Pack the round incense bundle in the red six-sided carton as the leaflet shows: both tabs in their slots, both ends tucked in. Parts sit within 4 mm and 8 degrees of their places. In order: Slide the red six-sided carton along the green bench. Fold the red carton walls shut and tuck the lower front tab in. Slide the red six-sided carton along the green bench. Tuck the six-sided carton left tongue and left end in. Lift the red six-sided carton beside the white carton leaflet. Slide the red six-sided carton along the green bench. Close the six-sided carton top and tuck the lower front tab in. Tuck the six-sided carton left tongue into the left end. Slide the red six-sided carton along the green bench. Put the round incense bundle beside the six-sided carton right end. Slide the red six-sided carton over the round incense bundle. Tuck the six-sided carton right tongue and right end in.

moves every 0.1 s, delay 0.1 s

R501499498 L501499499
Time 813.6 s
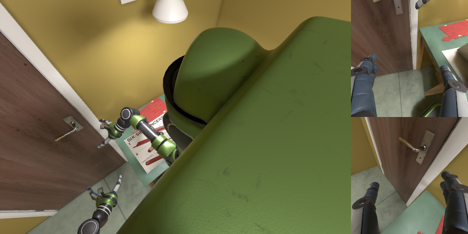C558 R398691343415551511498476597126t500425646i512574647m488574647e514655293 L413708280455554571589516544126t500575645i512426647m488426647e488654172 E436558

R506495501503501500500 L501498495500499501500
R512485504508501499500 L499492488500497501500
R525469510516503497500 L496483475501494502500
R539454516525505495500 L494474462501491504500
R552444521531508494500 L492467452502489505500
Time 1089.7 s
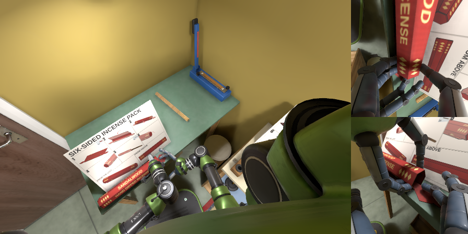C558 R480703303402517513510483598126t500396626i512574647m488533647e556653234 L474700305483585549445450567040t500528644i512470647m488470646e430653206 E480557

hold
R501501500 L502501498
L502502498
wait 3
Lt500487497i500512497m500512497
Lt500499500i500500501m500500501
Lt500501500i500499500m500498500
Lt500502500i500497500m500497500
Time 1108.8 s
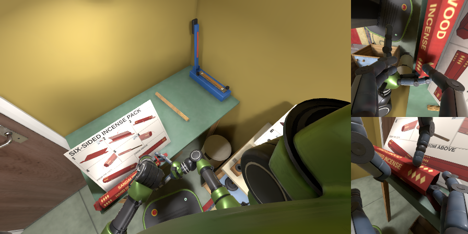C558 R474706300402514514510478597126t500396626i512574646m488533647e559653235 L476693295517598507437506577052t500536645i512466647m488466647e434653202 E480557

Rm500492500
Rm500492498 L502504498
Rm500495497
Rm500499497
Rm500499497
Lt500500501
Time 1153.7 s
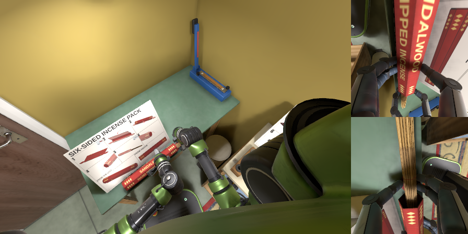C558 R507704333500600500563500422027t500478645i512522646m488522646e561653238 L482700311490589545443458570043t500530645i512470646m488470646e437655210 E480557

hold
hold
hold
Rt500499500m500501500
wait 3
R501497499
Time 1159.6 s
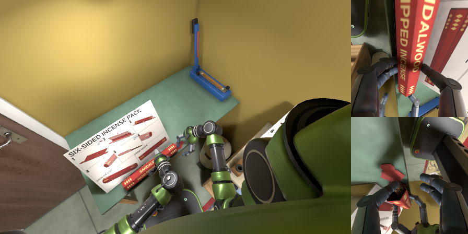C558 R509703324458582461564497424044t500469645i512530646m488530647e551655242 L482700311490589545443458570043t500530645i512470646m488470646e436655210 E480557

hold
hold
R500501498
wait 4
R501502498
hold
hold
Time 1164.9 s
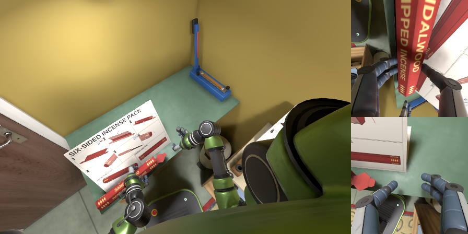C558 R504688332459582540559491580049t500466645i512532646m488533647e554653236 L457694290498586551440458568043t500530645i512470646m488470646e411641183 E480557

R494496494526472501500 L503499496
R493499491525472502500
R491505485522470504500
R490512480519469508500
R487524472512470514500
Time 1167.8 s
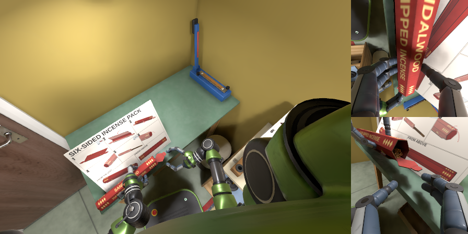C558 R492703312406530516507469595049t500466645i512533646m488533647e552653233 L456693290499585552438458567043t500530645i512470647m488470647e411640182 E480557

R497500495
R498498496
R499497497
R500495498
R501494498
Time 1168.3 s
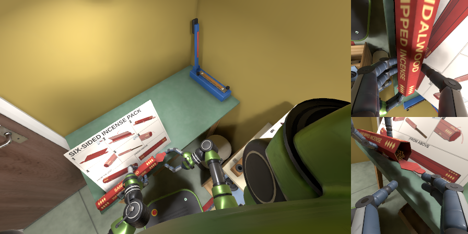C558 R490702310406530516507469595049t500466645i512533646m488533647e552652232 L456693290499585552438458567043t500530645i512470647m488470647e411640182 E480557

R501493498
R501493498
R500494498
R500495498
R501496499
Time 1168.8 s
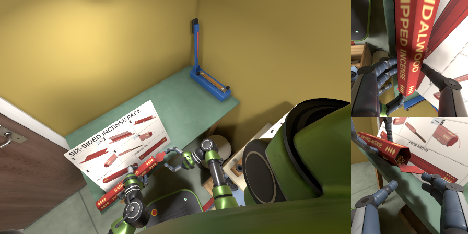C558 R490699310406530516507469595049t500466645i512533646m488533647e553652231 L456693290499585552438458567043t500530645i512470647m488470647e411640182 E480557

R501497499
hold
hold
hold
hold
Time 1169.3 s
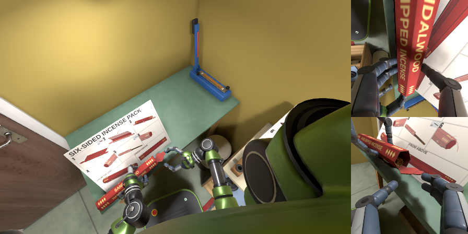C558 R490698310406530516507469595049t500466645i512533646m488533647e553652231 L456693290499585552438458567043t500530645i512470647m488470647e411640182 E480557

R501500499
R502500499
R502499499
hold
R501500498
R500500498
R499501497
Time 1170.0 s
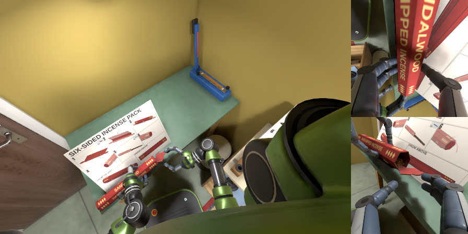C558 R490697310406530516507469595049t500466645i512533646m488533647e553652230 L456693290499585552438458567043t500530645i512470647m488470647e411640182 E480557

R499501497
R498501496
R498501496501500499500
R497501496
R497501495501500499500
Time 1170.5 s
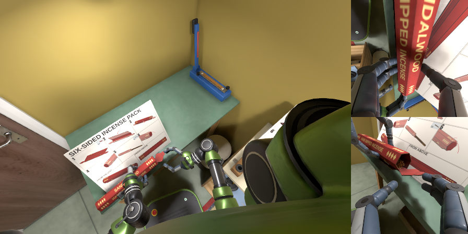C558 R489697309406530517507469595050t500466645i512535647m488533647e553652230 L456693290499585552438458567043t500530645i512470647m488469647e411640182 E480557

R497502495502500498500i500497500
R497502495
R496503495i500496500
R496503495i500495499
R496503494i500494499
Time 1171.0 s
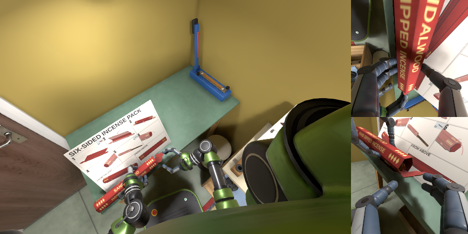C558 R487697308407532517506467594051t500466645i512536647m488533647e555651228 L456693290499585552439458567043t500530645i512470647m488469647e411640182 E480557

R496503494
R496502495i500498500
R497501495i500501500
R498501496
R499501497
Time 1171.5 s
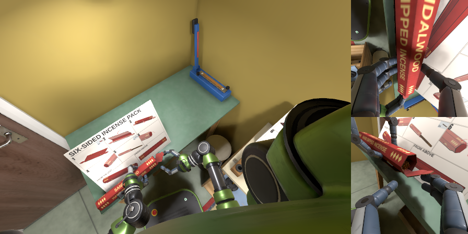C558 R485698306407532517506467594049t500466645i512531646m488533647e556651227 L456693290499585552438458567043t500530645i512470647m488469647e411640182 E480557

R499501498
hold
hold
hold
R503502502
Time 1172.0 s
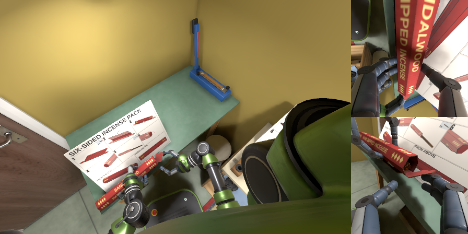C558 R484698306407532517506467594049t500466645i512532646m488533647e557651227 L456693290499585552438458567043t500530645i512470647m488469647e411640182 E480557

R505503505
R509503508
R512503509499500501500
R514501509498500502500
R514499510
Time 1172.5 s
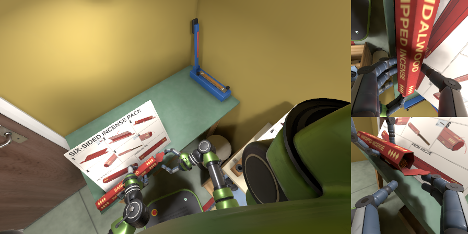C558 R487698309407531517506467594049t500466645i512532646m488533647e555651229 L456693290499585552438458567043t500530645i512470647m488469647e411640182 E480557

R512497508499500502500
R508495505
R504493501
R501492499
hold
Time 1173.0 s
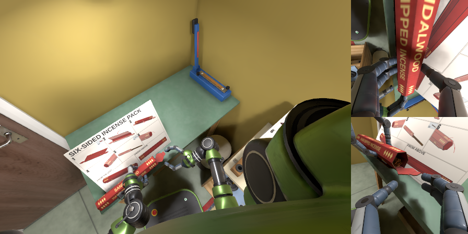C558 R490696311406530517507469595049t500466645i512532646m488533647e552652231 L456693290499585552438458567043t500530645i512470647m488469647e411640182 E480557

R500497498
hold
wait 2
R501502498
R501503498
hold
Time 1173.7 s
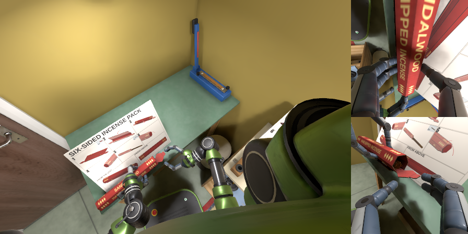C558 R490695311406530517507469595049t500466645i512532646m488533647e553652231 L456693290499585552438458567043t500530645i512470647m488469647e411640182 E480557

R500503498 Li500509498
hold
R500502497
hold
hold
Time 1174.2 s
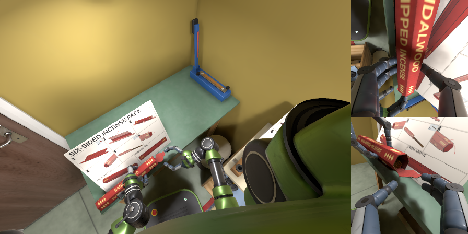C558 R490696311406530517507469595049t500466645i512532646m488533647e553652230 L456693290499585552438458567043t500530645i512470647m488469647e411640182 E480557

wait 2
R501502498
hold
R500502497
R499502497
R499502497
R499503497
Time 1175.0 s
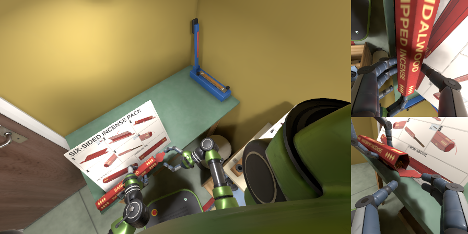C558 R489696310406530517507469595049t500466645i512533646m488533647e553652230 L456693290499585552438458567043t500530645i512470647m488469647e411640182 E480557

R498503496500500499500
R498503496
R498503496501500499500i500500501
Ri500499501
R499502497
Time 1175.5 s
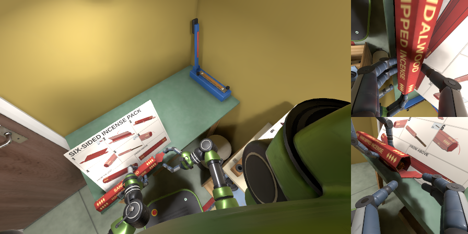C558 R488697309406530517507469595050t500466645i512535647m488533647e554652229 L456693290499585552438458567043t500530645i512470647m488469647e411640182 E480557

Ri500497500
Ri500496499
hold
Ri500495499
hold
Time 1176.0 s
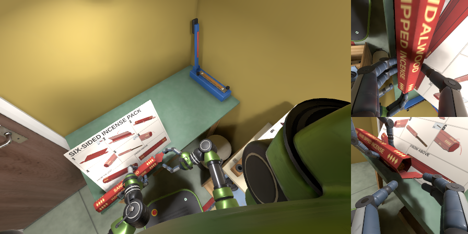C558 R488697309406530517507468595050t500466645i512535647m488533647e554651229 L456693290499585552439458567043t500530645i512470647m488469647e411640182 E480557

Ri500495500
R502501499
R503501500i500495500
R504500501
R505499501i500495499
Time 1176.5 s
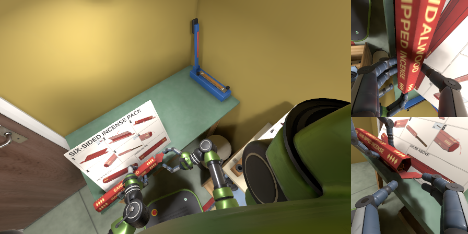C558 R488697309406530517507468595050t500466645i512534647m488533647e554651229 L456693290499585552439458567043t500530645i512470647m488469647e411640182 E480557

R505499502
R506499503501500498500
R507499504504500495500
R508498505507500491500i500498500
R509498505510500488500
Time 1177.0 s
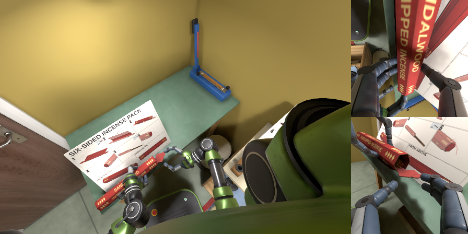C558 R490696310407532517506467594048t500466645i512530646m488533647e553652230 L456693290499585552438458567043t500530645i512470647m488469647e411640182 E480557

R509499505512500485500i500502500
R508500504512500486500i500503500
R506501503
R504501501504500495500
hold
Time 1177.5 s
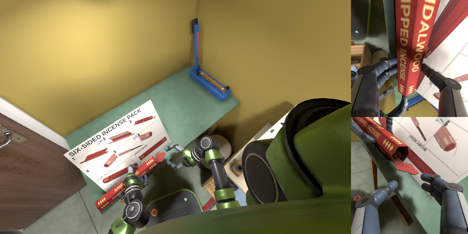C558 R493696313414545523499453588049t500466645i512532646m488533647e555651227 L456693290499585553438458567043t500530645i512470647m488469647e411640182 E480557

hold
hold
R501503499501500499500 L504502497
R502504499502500498500 L504503497499500501500
R503506500504500496500 L505505498498500502500
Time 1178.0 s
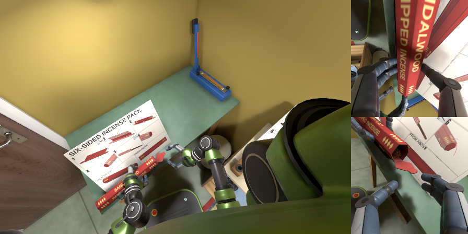C558 R493696313415547523498452588049t500466645i512532646m488533647e555650226 L456693290499585552438458567043t500530645i512470647m488469647e411640182 E480557

R504508501505500494500 L506507498
R505510502507500492500 L506508499498500503500
R506513502508500490500 L507508500497500503500
R506514502509500489500 L506509500497500504500
R505515502509500489500 L506509500497500504500
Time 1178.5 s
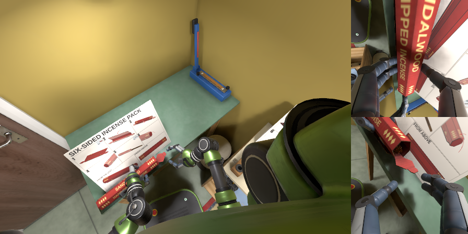C558 R495700314420553527492445583049t500466645i512532646m488533647e557650225 L457695291496586550440458568043t500530645i512470647m488469647e412642184 E480557

R504515501509500489500 L506509500497500504500
R503516501509500489500 L506509500497500503500
R503516500508500490500 L506509499497500503500
R502515500507501491500 L505508499
R502513499506501493500 L505507499498500502500
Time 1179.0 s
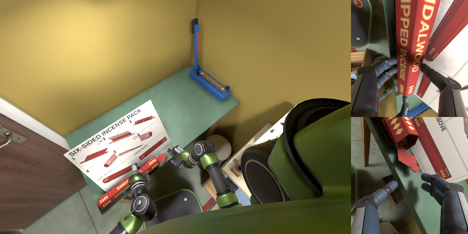C558 R496706316428561534483437576049t500466645i512532646m488533647e561649224 L458699292492588547442458569043t500530645i512470647m488469647e415644187 E480557

R501511499505500494500 L504506498498500502500
R501509499504500495500 L504505498
R501507498503500496500 L504504498499500502500
hold
hold
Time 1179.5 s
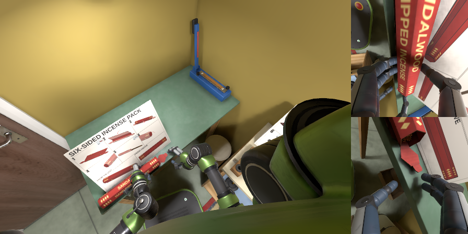C558 R496709316433564538478434572049t500466645i512532646m488533647e565649224 L459700292490588546443457570043t500530645i512470647m488469647e416645189 E480557

hold
hold
R500501499
hold
L503502496
R500501499
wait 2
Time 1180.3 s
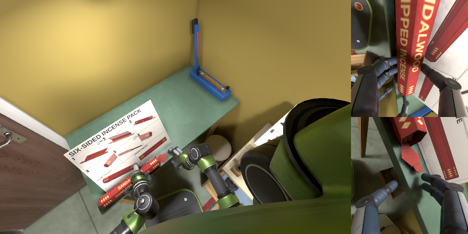C558 R496710316434564539478434572049t500466645i512532646m488533647e565648224 L459700292490588546443457570043t500530645i512470647m488469647e416646189 E480557

L503502497
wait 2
R499502498
R498502497
R498502497 L503502497
R498501497
R498501497
R498501496
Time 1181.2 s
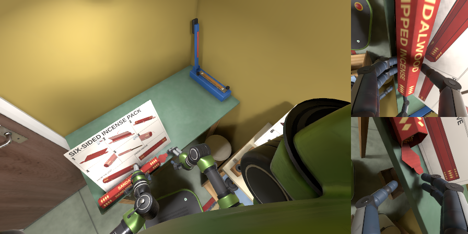C558 R495710315434564539478434572049t500466645i512532646m488533647e566648224 L459700292490588546443457570043t500530645i512470647m488470647e416646190 E480557

R498501496
R498501496500500501500
R498501496
R498501496499500501500
Ri500499501
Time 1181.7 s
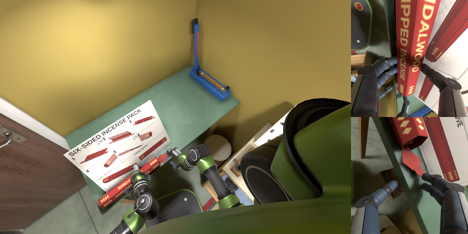C558 R494710315433564539479434572050t500466645i512534646m488533647e567648224 L459700292490588546443457570043t500530645i512470647m488470647e416646190 E480557

hold
hold
hold
R500502499i500498500
hold
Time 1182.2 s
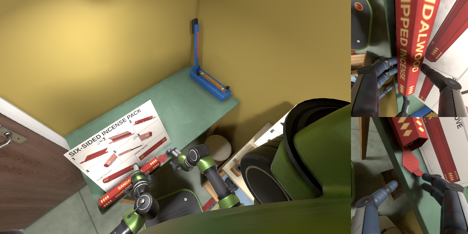C558 R494710314433564538479434572050t500466645i512534647m488533647e567648224 L459700292490588546443457570043t500530645i512470647m488470647e416646190 E480557

hold
hold
R499501498
R499501497
R498501497
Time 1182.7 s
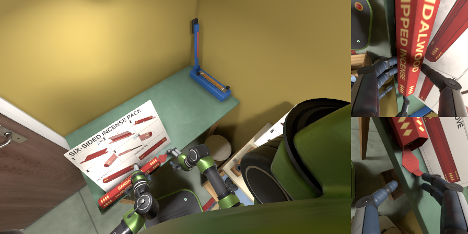C558 R494710314433564538479434572050t500466645i512533647m488533647e567648225 L459700292490588546443457570043t500530645i512470647m488470647e416646190 E480557

R498501496500500501500
R497501496
R496501495499500502500i500498499
R496501495
R496501495498499502500
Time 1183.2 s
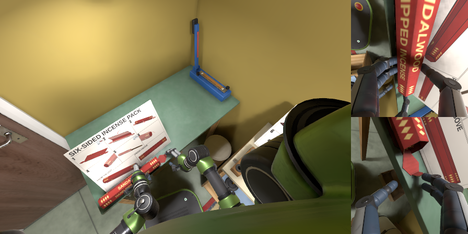C558 R493710313432563538480434573050t500466645i512533647m488533647e568648224 L459700292490588546443457570043t500530645i512470647m488470647e416646190 E480557

R496501495498499502500
R496501495498500503500
R496501495498500503500
R496501495497500503500i500499500
R496500495497500504500
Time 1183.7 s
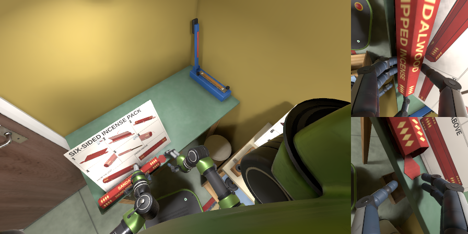C558 R491709312430562536482436574049t500466645i512533646m488533647e568648225 L459700292490588546443457570043t500530645i512470647m488470647e416646190 E480557

R496500496496500505500
hold
hold
hold
Ri500500501
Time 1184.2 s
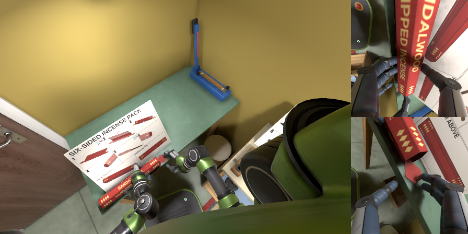C558 R489709311427560534485438577049t500466645i512532646m488533647e567648225 L459700292490588546443457570043t500530645i512470647m488470647e416646190 E480557

hold
hold
hold
hold
R500502498
hold
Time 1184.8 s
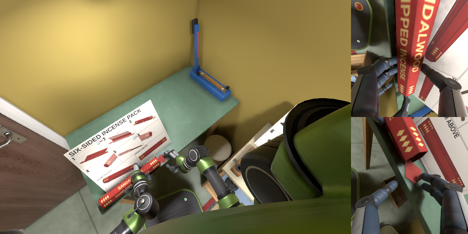C558 R489709311427560534485438577049t500466645i512532647m488533647e567648225 L459700292490588546443457570043t500530645i512470647m488470647e416646190 E480557

Ri500501500
hold
hold
R500500498497500504500
R499499497494500508500i500500499
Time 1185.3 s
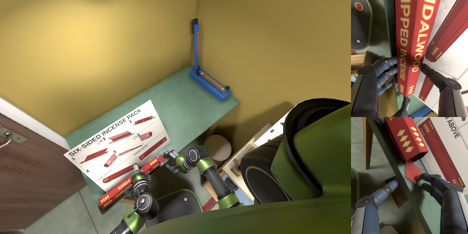C558 R489709310427560533485438577050t500466645i512533647m488533647e567648225 L459700292490588546443457570043t500530645i512470647m488470647e416646190 E480557

R498499496490500512500
R497498496488500515500
R497498496487500517500
R497497496486500518500i500499500
R496497495485500519500
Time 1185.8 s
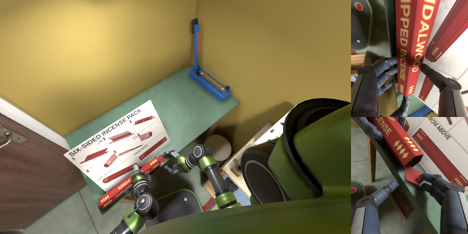C558 R488708309417550525496449586050t500466645i512534646m488533647e561650226 L459700292490588546443457570043t500530645i512470647m488470647e416646190 E480557

R496496495485500519500
R496496495488500516500i500498500
R497496495490500513500
R496497495494499509500
R496497495496499505500
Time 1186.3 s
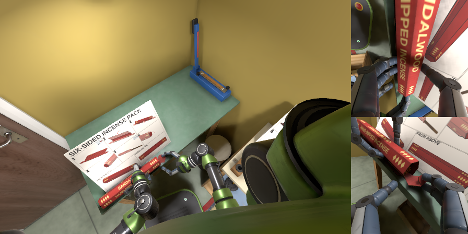C558 R486706307407533518506466594050t500466645i512533646m488533647e556651229 L459700292490588546443457570043t500530645i512470647m488470647e416646190 E480557

R496497495
R497496495500500500500
R497497495501500499500
R497497494502500498500i500499501
R496497494
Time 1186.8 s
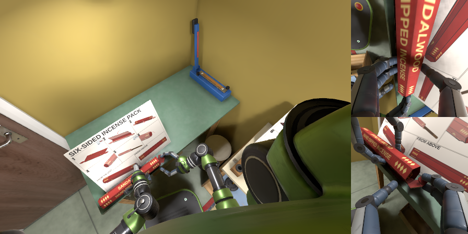C558 R484704306407532517506467594050t500466645i512533646m488533647e557651229 L459700292490588546443457570043t500530645i512470647m488470647e416646190 E480557

R496497495
R496498495
R496499495
R496499495
R497499495
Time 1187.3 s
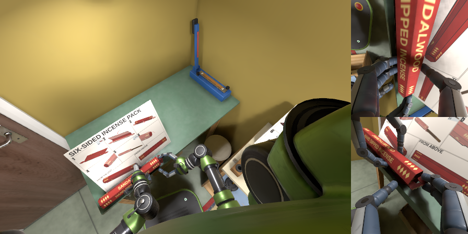C558 R482703304407533517505466594050t500466645i512532647m488533647e559651228 L459700292490588546443457570043t500530645i512470647m488470647e416646190 E480557

Ri500500499
R499500497499500501500
hold
hold
R501501499500500500500i500501500m500498500
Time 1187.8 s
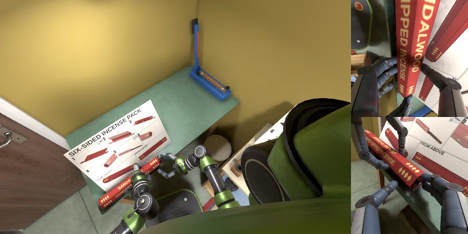C558 R481702303407532517506467594050t500466645i512532646m488534647e559650228 L459700292490588546443457570043t500530645i512470647m488470647e416646190 E480557

hold
hold
hold
R500500499m500498500
R500499498500500501500
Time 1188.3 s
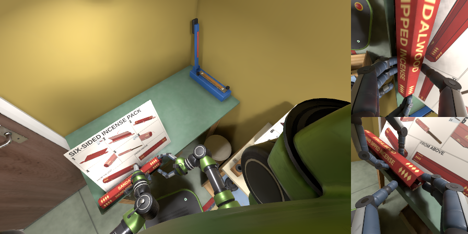C558 R481702303407532517506467594050t500466645i512533646m488534647e559650228 L459700292490588546443457570043t500530645i512470647m488470647e416646190 E480557

R500499498499500502500i500501500
R500498498m500498500
R499498498498500503500
R499497497497500503500
R498497497497500504500
